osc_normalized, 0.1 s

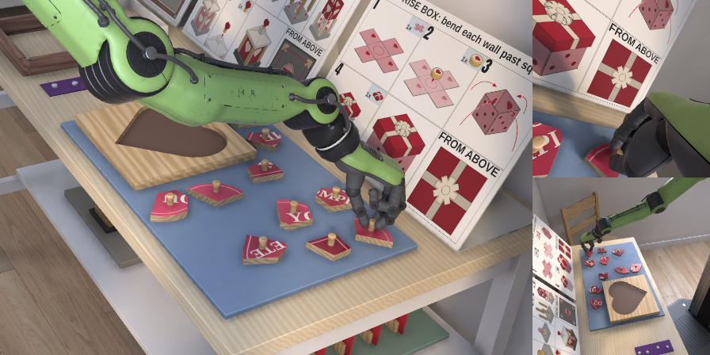R 494 -564 40, -3 -12 -99, 65 -75 7, 5, tips 15 36 124, 24 55 126, 6 56 126, -10 40 62. Base. Camera -519 -1012 795, 71 45 -54, 58 -81 9

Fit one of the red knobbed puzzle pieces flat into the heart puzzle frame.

[0.002, -0.002, 0.000, 0.089, -0.039, -0.231, 1.00, 0.000, 0.000, 0.000, 0.000, 0.000, 0.000, 0.000, 0.000, 0.000, 0.000, 0.000, 0.000, 0.000, 0.000, 0.000]
